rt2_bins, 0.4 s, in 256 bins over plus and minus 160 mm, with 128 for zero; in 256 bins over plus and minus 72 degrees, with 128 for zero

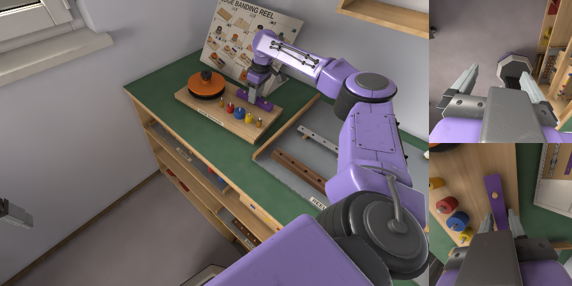R 574 -506 856, 0 0 -100, 33 -95 0, 35. L 428 277 950, 0 0 -100, 0 -100 0, 94. Base. Head -31 52. Camera 113 -38 1380, 52 -32 -79, -52 -85 0

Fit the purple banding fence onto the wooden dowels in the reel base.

0 128 128 129 128 128 128 146 128 128 128 128 128 128 0 128 128 128 128 128
